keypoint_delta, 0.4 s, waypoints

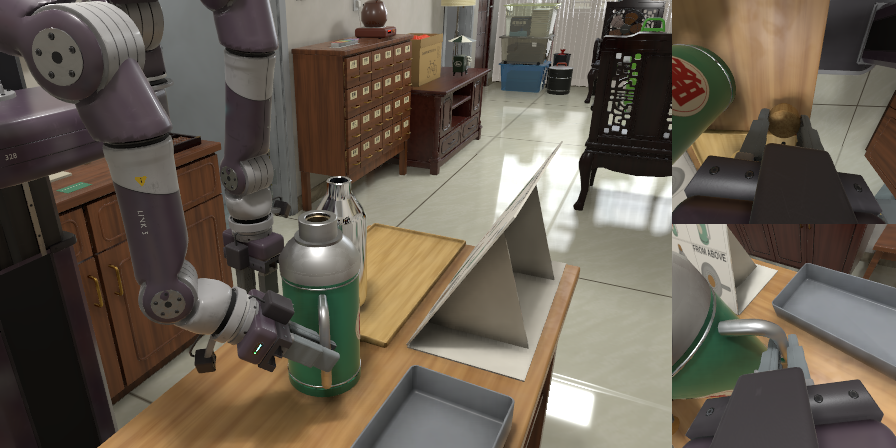R -28 455 600, 80 58 18, 20 3 -98, 13. L -143 483 791, 0 100 0, -79 0 62, 39. Base. Camera 565, -1 40 91, 100 3 0

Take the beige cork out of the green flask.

R500500501504502484499500510 L500527500512501495491500500 B500500500
